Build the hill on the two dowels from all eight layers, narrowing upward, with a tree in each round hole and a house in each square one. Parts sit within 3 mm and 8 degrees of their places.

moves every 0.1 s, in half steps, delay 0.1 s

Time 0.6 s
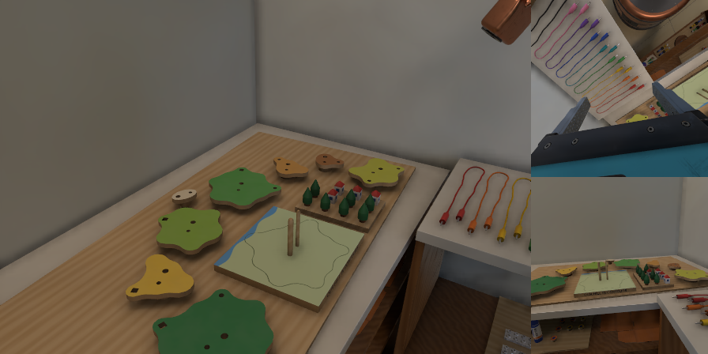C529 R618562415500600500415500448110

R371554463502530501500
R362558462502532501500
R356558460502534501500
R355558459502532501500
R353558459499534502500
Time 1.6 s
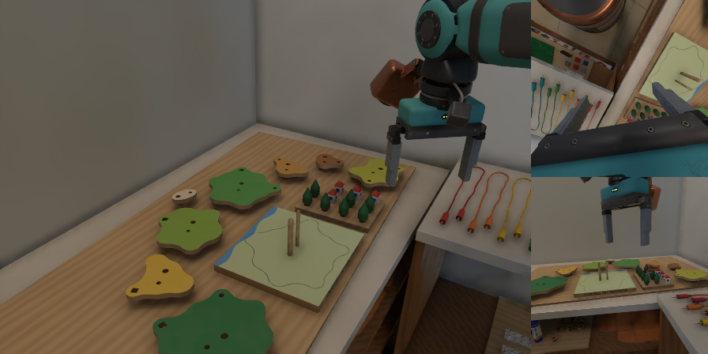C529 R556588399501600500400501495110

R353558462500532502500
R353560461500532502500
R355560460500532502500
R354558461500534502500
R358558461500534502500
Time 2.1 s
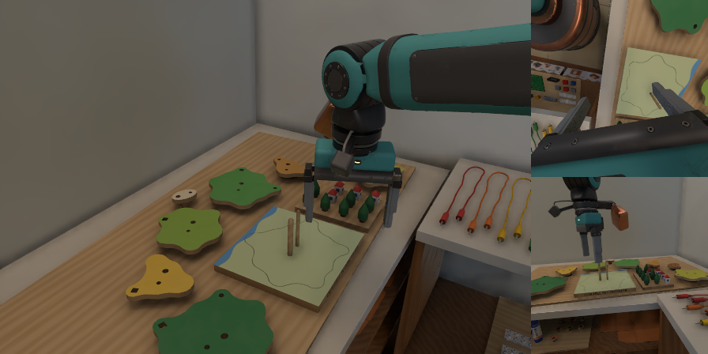C529 R524602390501600500402501519110

R361558463500532502500
R374554467501528502500
R394548472499524503500
R421538478499518503500
R446526486499512503500
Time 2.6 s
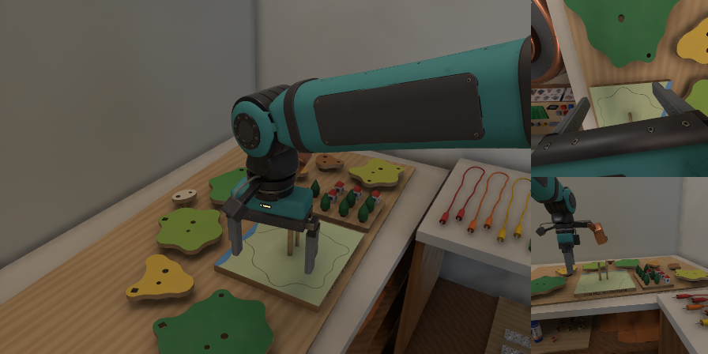C529 R497614383501600500409501541110

R471514494501508502500
R488504497
hold
hold
hold
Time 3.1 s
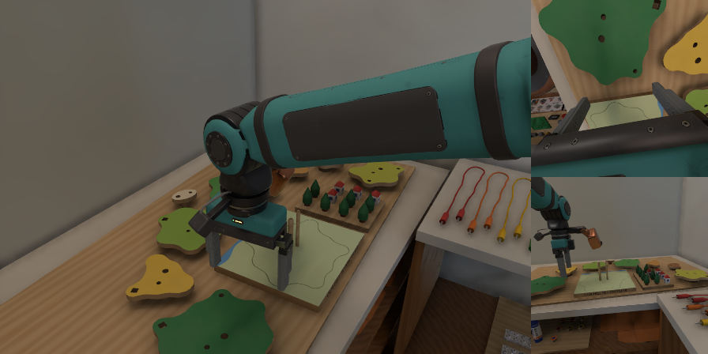C529 R491617382500600500411500545110

hold
R502496499
R504496498
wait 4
R498498496
R493500490
R487502484498498501500
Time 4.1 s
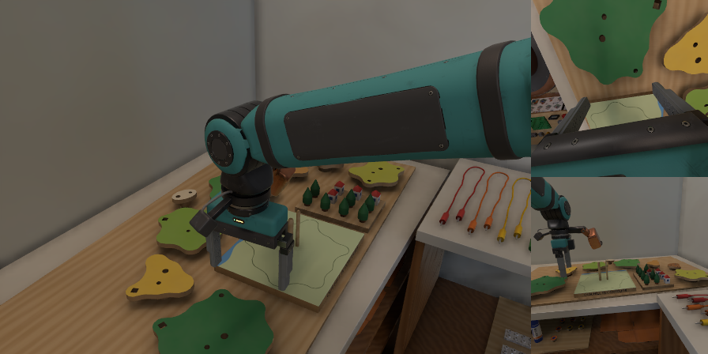C529 R491617381500600500411500545110

R486504480
R488510484
R489518487
R495532494
R498540496
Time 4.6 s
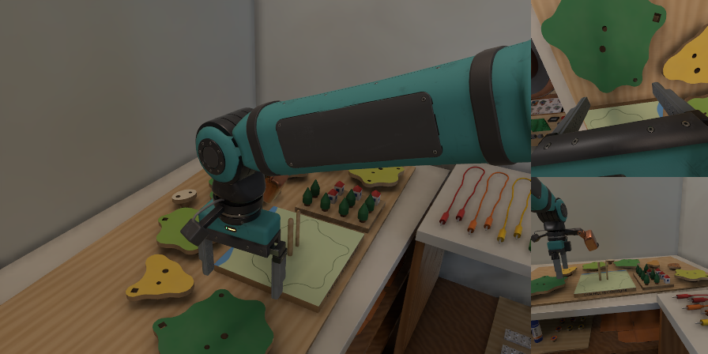C529 R488620378500600500410500544110

R502542499
R502536499
R503526501
R502518499
R502510499
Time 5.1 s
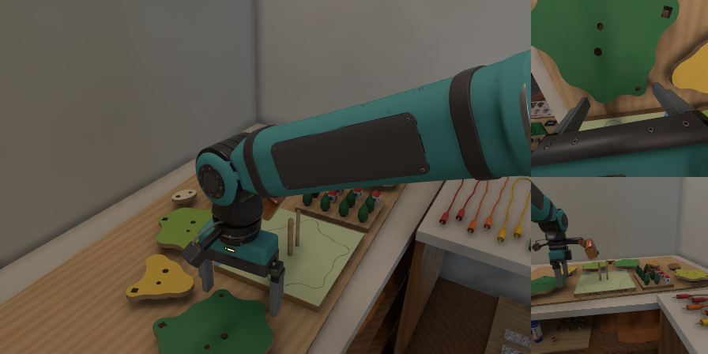C529 R488628378500600500410500544110

R502506499
R502502499
hold
R502498499500500500460
R502498499500500500460
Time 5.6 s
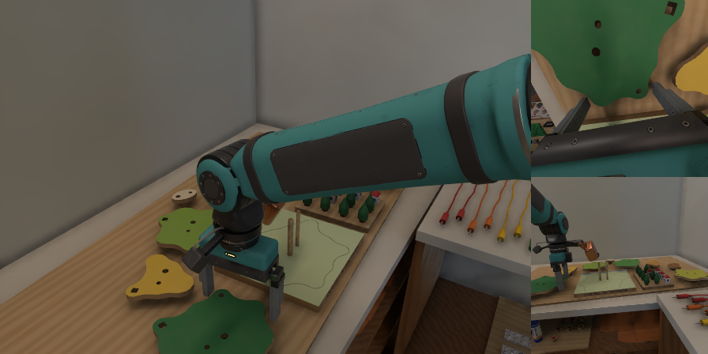C529 R488629378500600500410500544110

R502498499500500500460
R502498499500500500490
R502498499500500500490
R502498499500500500490
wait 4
R502492499
R502486499
R502470499
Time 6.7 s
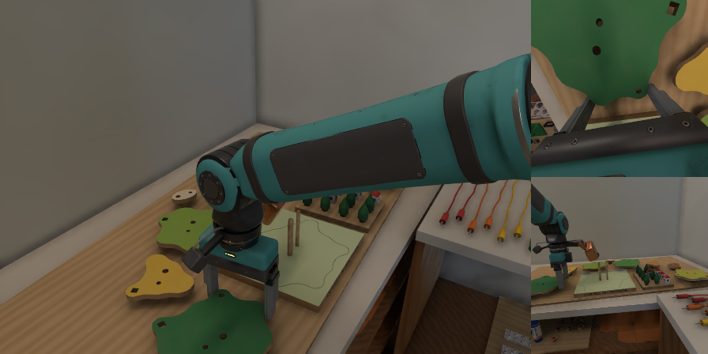C529 R488629378500600500410500544093

R502458499500496500500
R504440500500488500500
R508428503500476500500
R511422504500460500500
R513424505500446500500
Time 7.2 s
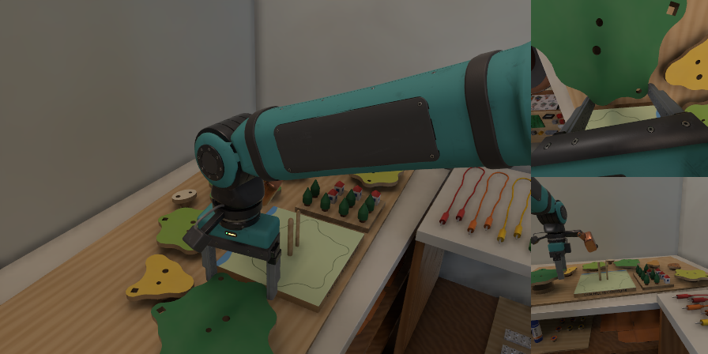C529 R489617379500600500405500532092

R517436507500434500500
R518448508500426500500
R519466509500420500500
R520480510500418500500
R519490510500418500500
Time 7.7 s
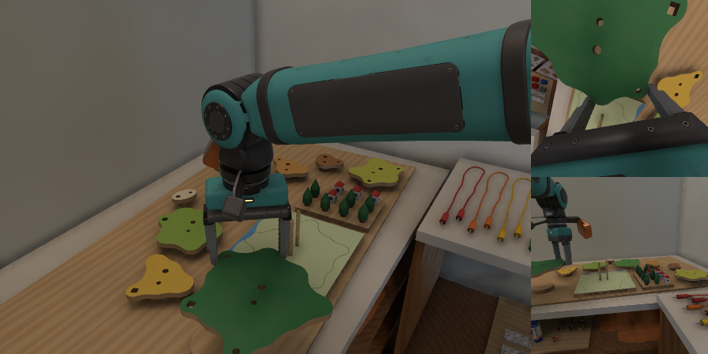C529 R492607380501600500401501483092

R520494509500418502500
R521496508499418502500
R520496509499420502500
R520498509500420500500
R519498509499420499500
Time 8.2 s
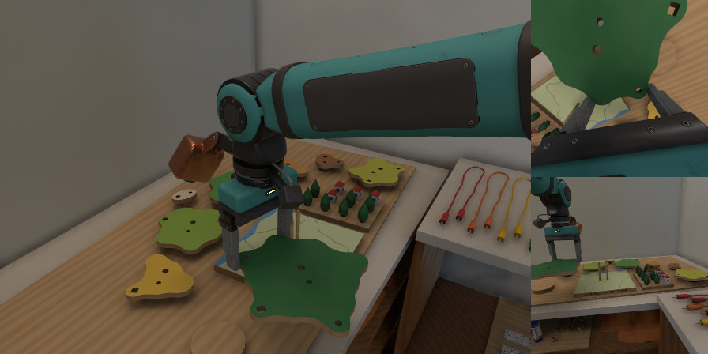C529 R496606383500600500435500424092

R521498509499418498500
R520498508500418500500
R520498508500418500500
R520498508500418500500
R520498508500418500500
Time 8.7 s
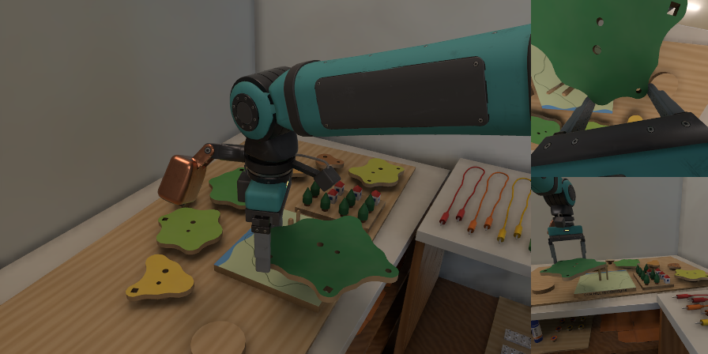C529 R500606385500600500492500400092

R521498508500418500500
R522496509500418500500
R521496508498418498500
R520496508499418497500
R520498509499418497500
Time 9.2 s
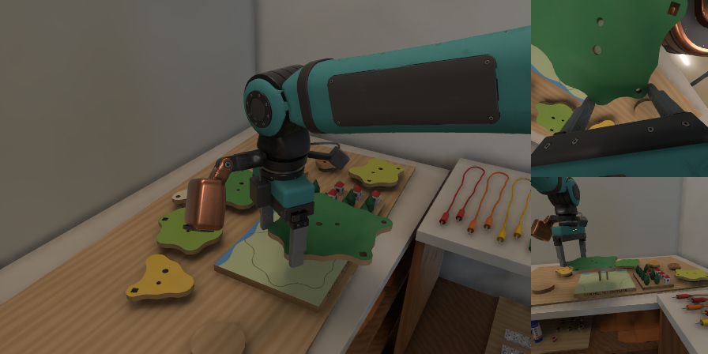C529 R505606387500600500553500415092

R520498510500418500500
R521498509500418500500
R520496509500420500500
R518496507500424500500
R516498507500434500500
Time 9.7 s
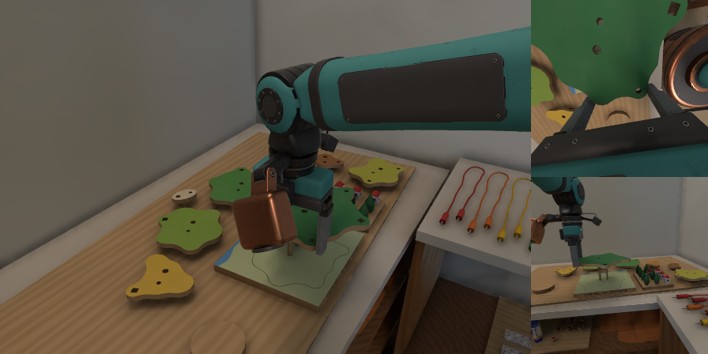C529 R509606389500600499592500462092

R515500505500444500500
R511504503502460499500
R507506503502474500500
R504506499502488500500
R502502500
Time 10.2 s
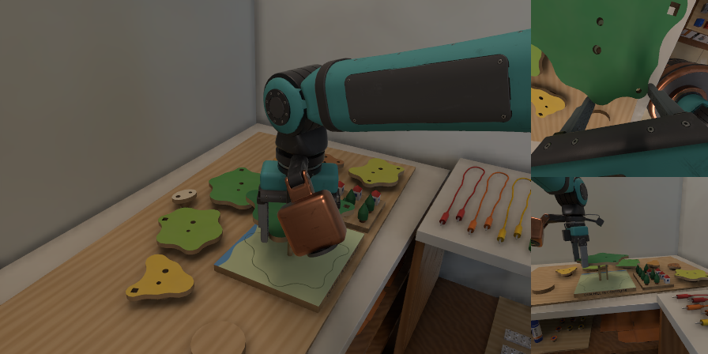C529 R511608390500600500600500491092

R502498498500498500500
hold
hold
R502502498500498500500
R502506496
R502510496
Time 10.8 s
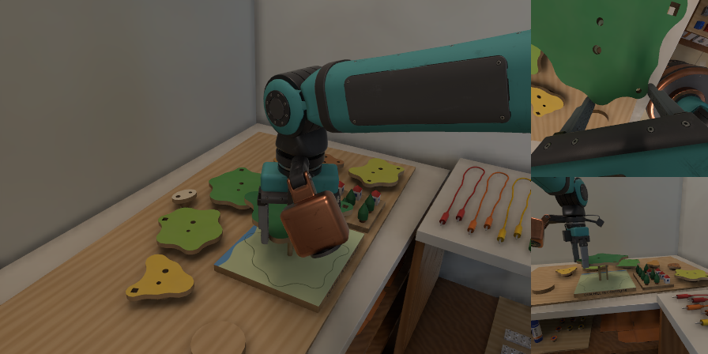C529 R511608390500600499600500492092

R502510498502498500500
R502510500
R502508500
hold
hold
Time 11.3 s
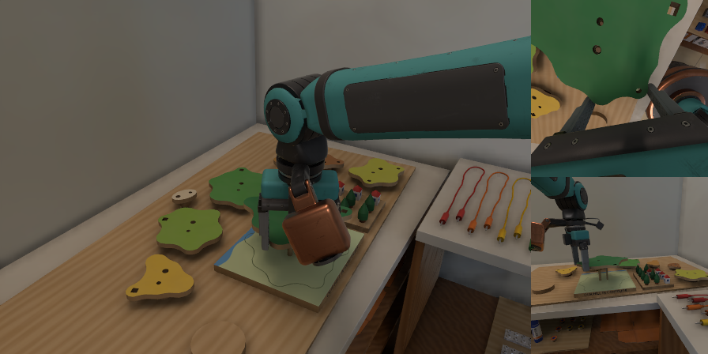C529 R511611390500600500600500493092

hold
R502506498
R502516498
R502532500
R500542500
R500550500
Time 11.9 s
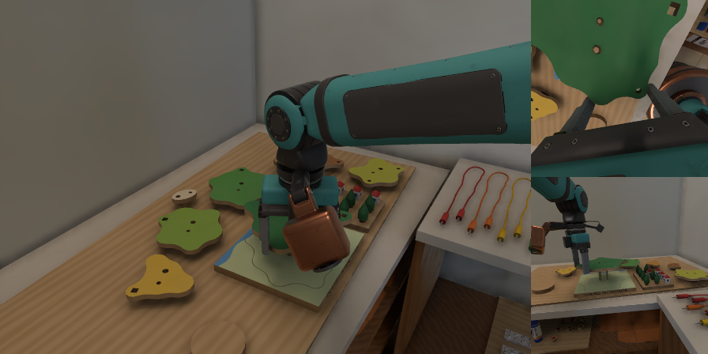C529 R511614390500600500600500493092

R500552500
R502548500
R502544500
R502532500
R502526498
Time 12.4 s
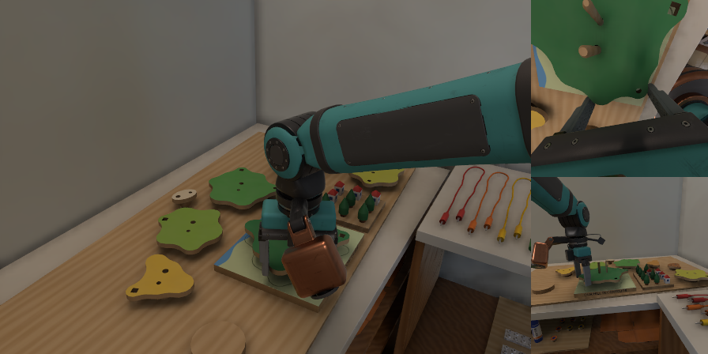C529 R511626390500600500600500493092

R502516498
R500510498
R500504500
hold
R502498500
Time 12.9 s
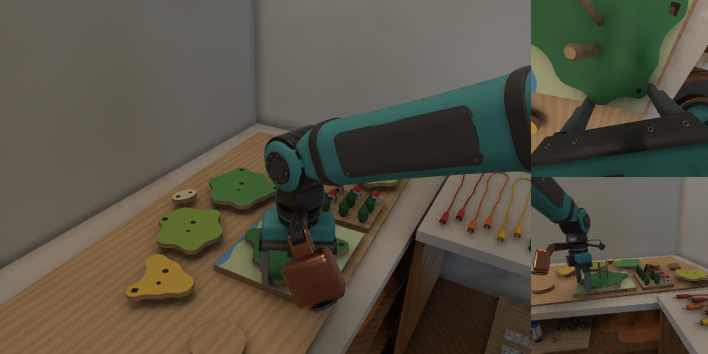C529 R511629390500600500600500493092

hold
hold
R502498500500500500512
hold
hold
hold
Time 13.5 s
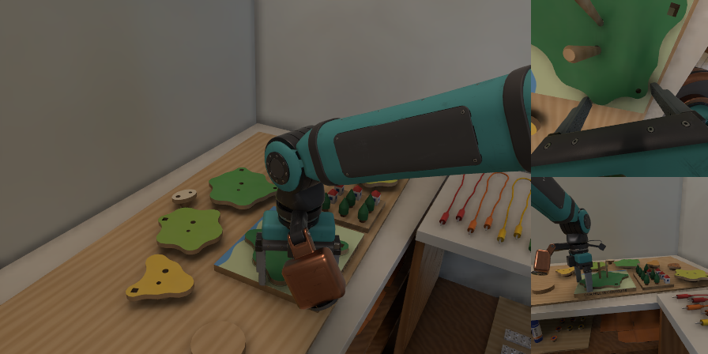C529 R511629390500600500600500493104

hold
hold
hold
R500498498
R500498496
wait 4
R502486500
R500472500
R496446506500502500500
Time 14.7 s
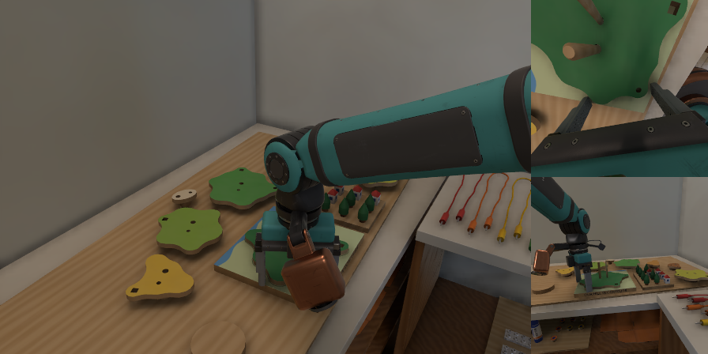C529 R511629390500600500600500493104

R491424517
R481402539500506500500
R470392562500508500500
R455404590500514500500
R446428610500516500506
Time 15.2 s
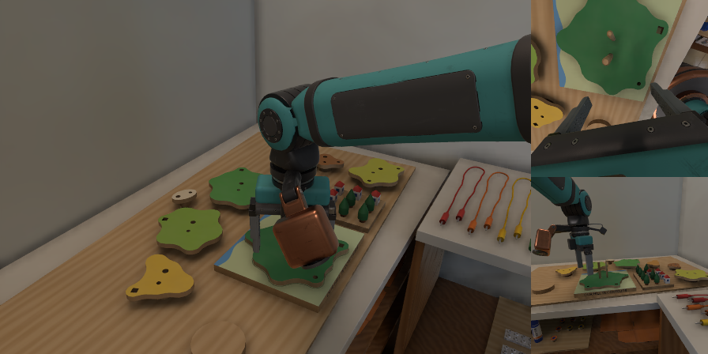C529 R507610397500600500599500490104

R438468626500518500500
R434504632500518500500
R431536635502520502500
R432556635502520502500
R436566633502520502500
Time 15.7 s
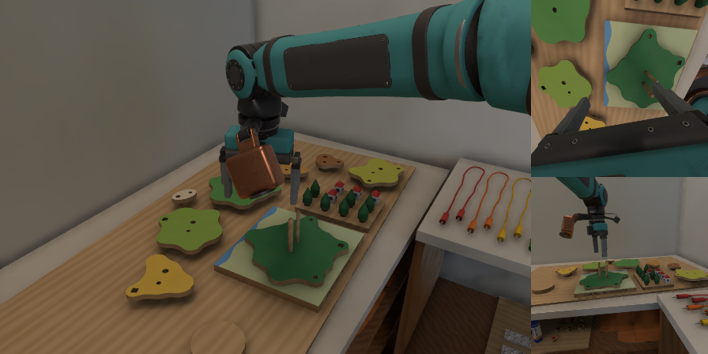C529 R493607425500600499597500476110

R438572628500518500500
R443568612500516500500
R454558592502512499500
R467540564503508501500
R481526541503506501500
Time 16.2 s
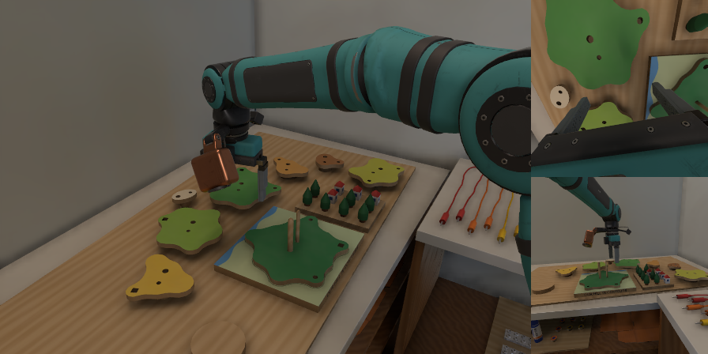C529 R480622450501600499593499464110

R490512519
hold
hold
hold
R502508499
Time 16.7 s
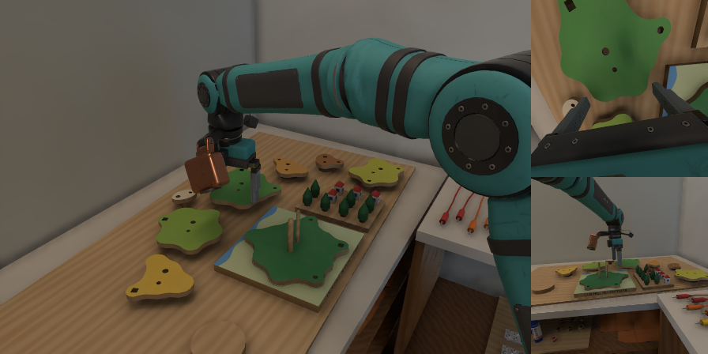C529 R478624454500600500593500462110

R502516499
R502522499
R502518499
R502514499
R502510499
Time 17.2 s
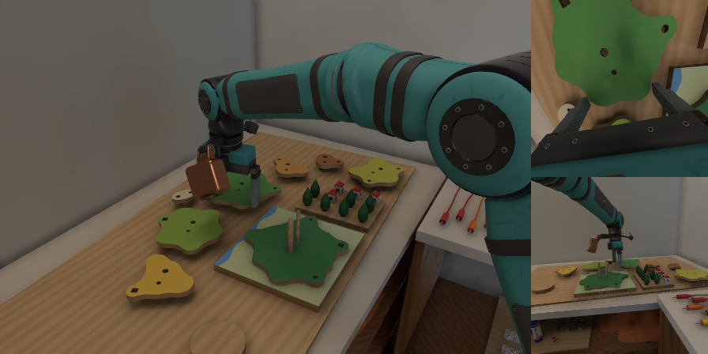C529 R478628454500600500593500462110

hold
hold
hold
R501498497501500502460
R501498497501500502460
R501498497500500500460
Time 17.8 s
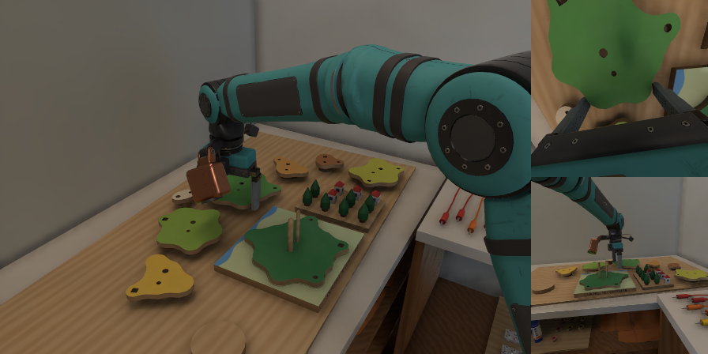C529 R479630454500600500593500462103

R500498500500500500490
R500498500500500500490
R500496500500500500490
hold
hold
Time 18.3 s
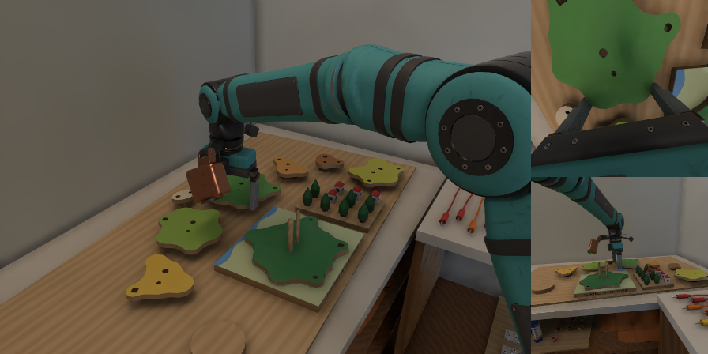C529 R478630454500600500593500463103

hold
hold
R501498497
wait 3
R502486499
R502472499
R505444496500506500500
R507424495500514500500
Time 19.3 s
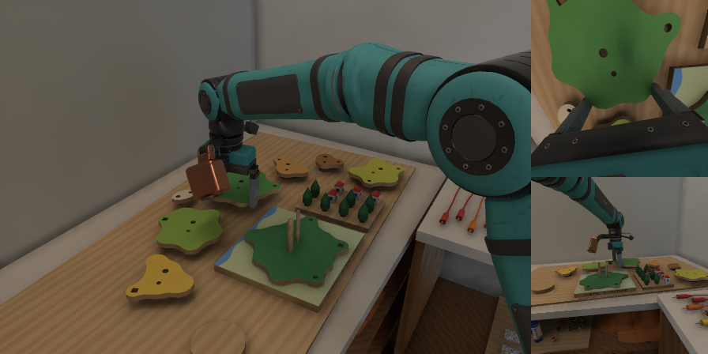C529 R479626454500600499592500462103

R513406490502530499500
R520404485502546499500
R529418477503564501500
R536440474501580502500
R540470470500590500500
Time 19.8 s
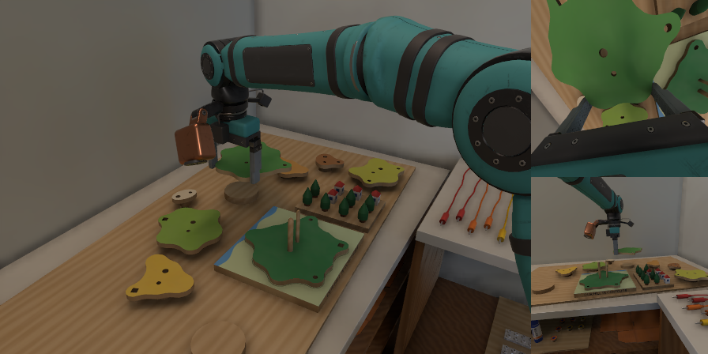C529 R483608450500600500572500431103

R543486470500596500500
R543496467500598500500
R544496467502600501500
R542498467500600500500
R541496468500600500500
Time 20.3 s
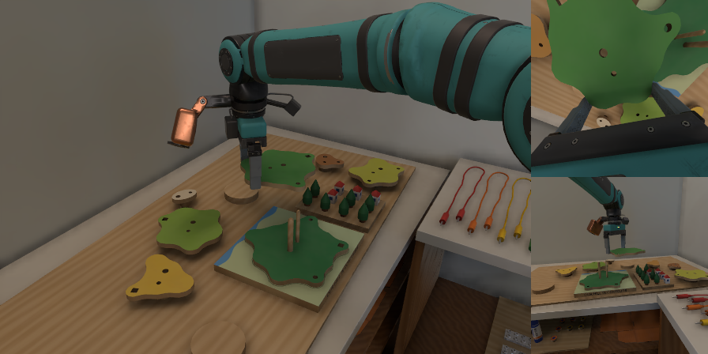C529 R491607445500600500513500401103

R542498468500600500500
R543496467500600500500
R543498468500600500500
R543496468500598500500
R543498468500598500500
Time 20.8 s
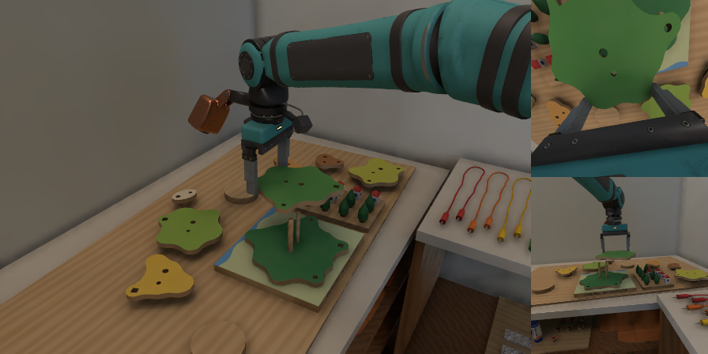C529 R500607438500600500440500420103

R542496466502600499500
R543498465501600498500
R542496467500600500500
R544496468500600500500
R543498467500600500500
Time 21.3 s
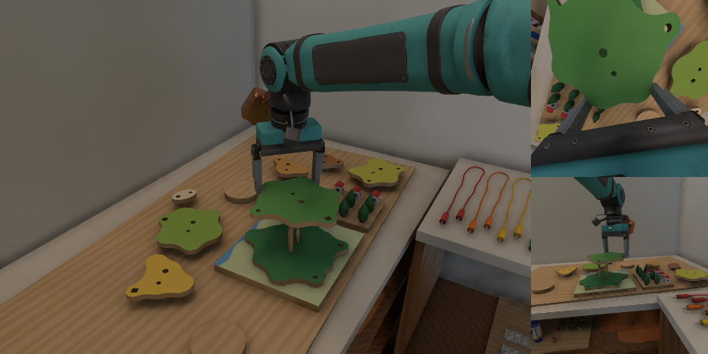C529 R510607430499600500400499491103

R543496468500598498500
R540498469498592500500
R535496474498580500500
R528500479500566500500
R518504483499548498500
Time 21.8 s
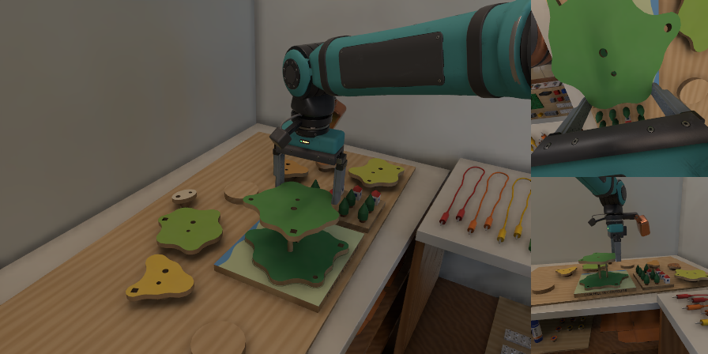C529 R518607425499600500414499551103

R514508488499530498500
R508506494500516500500
R503502497500506500500
hold
hold
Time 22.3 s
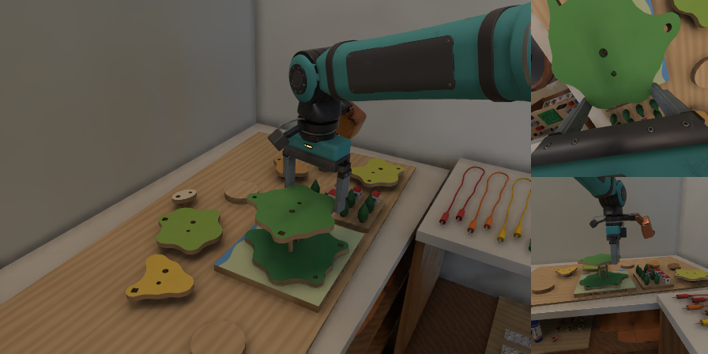C529 R520608423500600500425500567103

hold
R501502499
R500506497
R500508497500502500500
R500508497
R501506499
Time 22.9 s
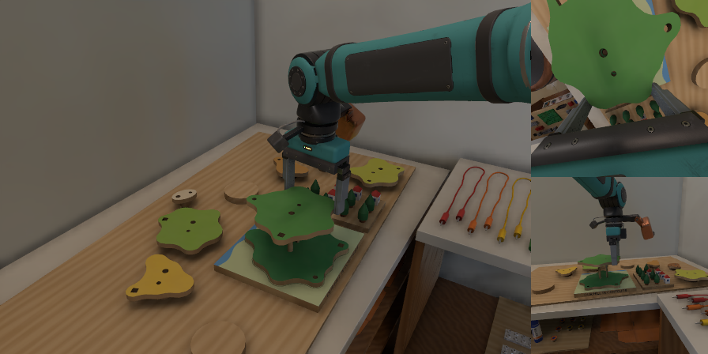C529 R520610423500600500426500567103

R501508499
R500516500
R499526499
R500538497
R501546499
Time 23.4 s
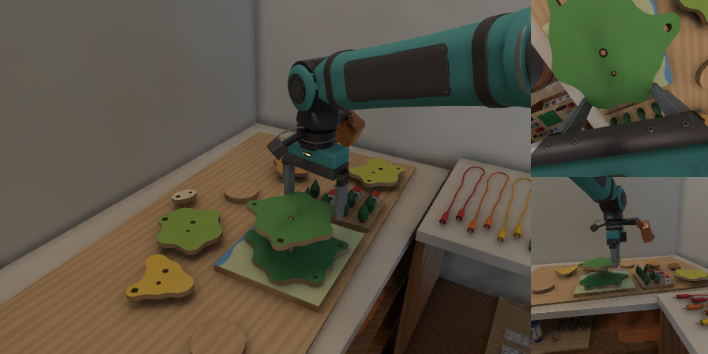C529 R520614423500600500426500567103

R501550499
R500548500
R500540497
R500532497
R501522499
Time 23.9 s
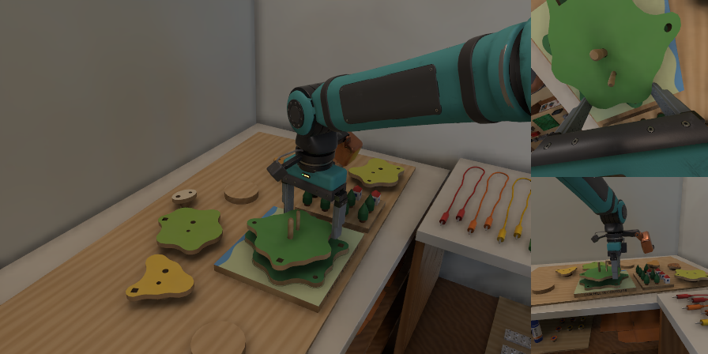C529 R520624423500600500426500567103

R501514499
hold
hold
R500500497500500500510
hold
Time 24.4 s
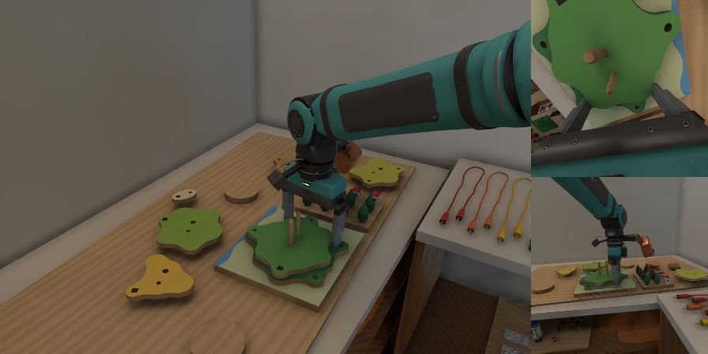C529 R520627423500600500426500567103

hold
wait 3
R500492500
R499478499
R493454498500498500500
R485430495
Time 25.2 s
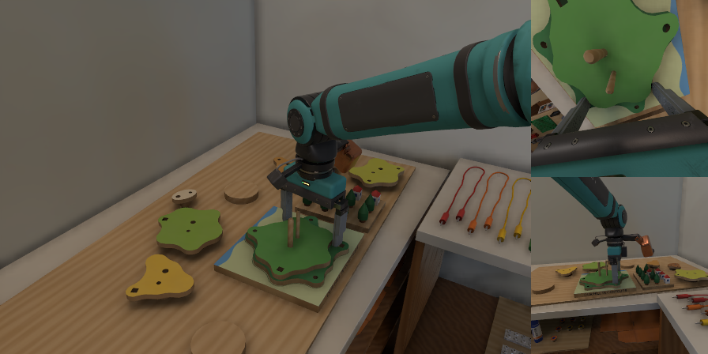C529 R520625423500600500426500567110

R465408494500494500500
R444400491500490500500
R414408488500486500500
R392430484500484500500
R372468482500480500500
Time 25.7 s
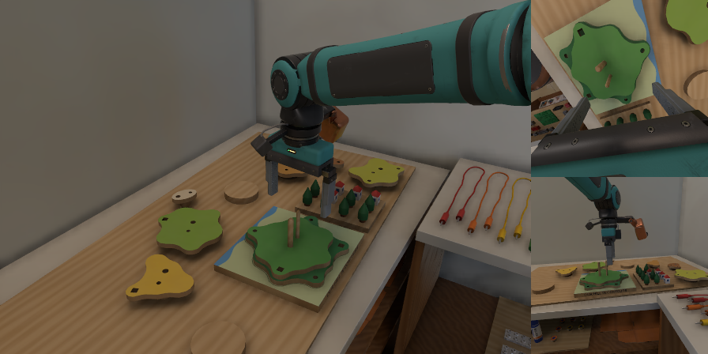C529 R511608422500600500422500563110

R363504482498478501500
R358536482498478501500
R358554482499478503500
R363566482501478502500
R372570482501480502500
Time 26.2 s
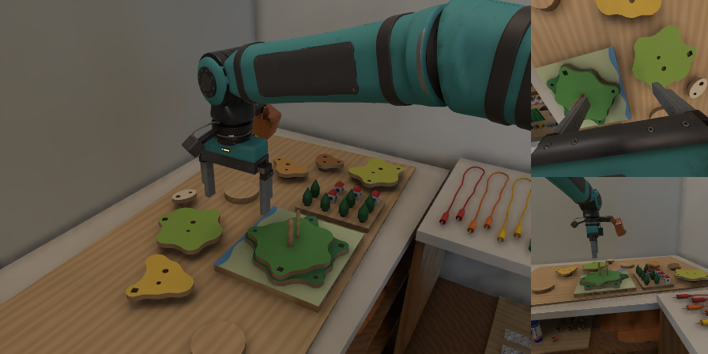C529 R482609418501600500413501550110

R390566484501482502500
R410558489499486503500
R439542491499490503500
R461526495
R481510497
